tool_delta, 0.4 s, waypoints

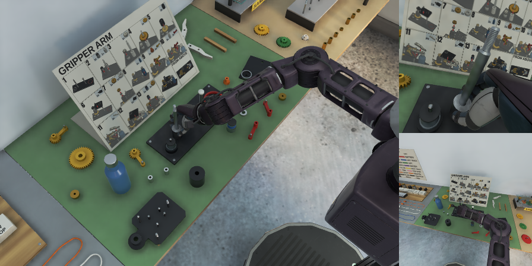R -68 974 622, -35 91 -21, -49 1 87, 23, tips 14 21 104, 21 56 105, 5 56 105, -9 36 47, -18 35 42. Base. Camera 1022, 0 85 53, 100 0 0

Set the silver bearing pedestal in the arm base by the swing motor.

R500499501500500500499t500498500i500501500m500501500r500500500l500500500
